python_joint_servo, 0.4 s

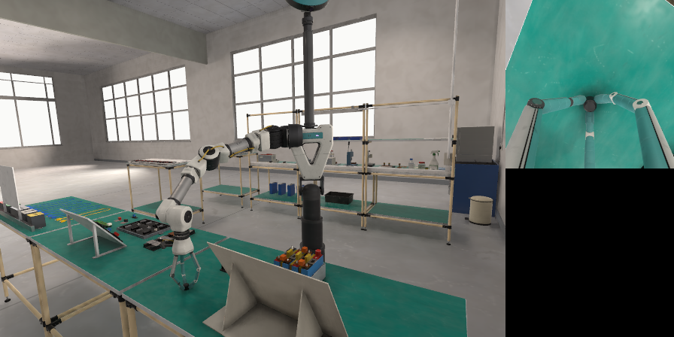R joints 75 56 -118 46 -66 55 15, 547 -558 15, 0 0 -100, -87 50 0, 18, tips 0 -14 199, 13 8 199, -14 8 199. Torso joints 539. Base. Camera 1536 -154 622, -98 -11 -14, -11 99 -4
arm.servo_j([1.304, 0.980, -2.060, 0.805, -1.152, 0.962, 0.256])
arm.gripper.move(0.018)
arm.move_thumb(0.000, -0.014, 0.199)
arm.move_index(0.013, 0.008, 0.199)
arm.move_middle(-0.014, 0.008, 0.199)
torso.move(0.539)
base.move(0.000, 0.000, 0.000)

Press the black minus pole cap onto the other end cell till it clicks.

arm.servo_j([1.454, 1.067, -2.111, 1.049, -1.280, 0.989, 0.437])
arm.gripper.move(0.003)
arm.move_thumb(0.000, -0.009, 0.197)
arm.move_index(0.006, 0.004, 0.197)
arm.move_middle(-0.006, 0.003, 0.196)
torso.move(0.540)
